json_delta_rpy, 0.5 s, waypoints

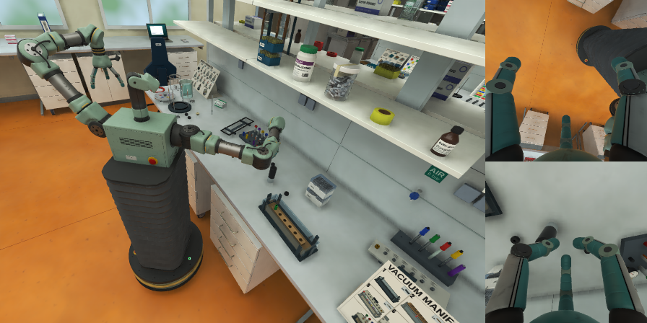R 228 -647 1067, -1 1 -100, 100 -7 -1, 26, tips 0 -21 147, 19 10 147, -18 10 146. L 320 319 1366, 0 0 -100, 0 -100 0, 142, tips 0 82 147, 71 -41 147, -71 -41 147. Base. Camera -842 -487 1903, 77 0 -64, 9 -99 11

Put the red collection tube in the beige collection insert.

{"right": {"position": {"x": 206.4, "y": 44.6, "z": -4.7}, "rotation": {"roll": -0.1, "pitch": -0.6, "yaw": 18.7}, "grip": 0.19, "thumb": {"thumb_x": 0.0, "thumb_y": -0.2, "thumb_z": 0.1}, "index": {"index_x": -0.6, "index_y": 0.2, "index_z": 0.1}, "middle": {"middle_x": -0.1, "middle_y": 0.1, "middle_z": 0.0}}, "left": {"position": {"x": 0.0, "y": 0.2, "z": -0.2}}}
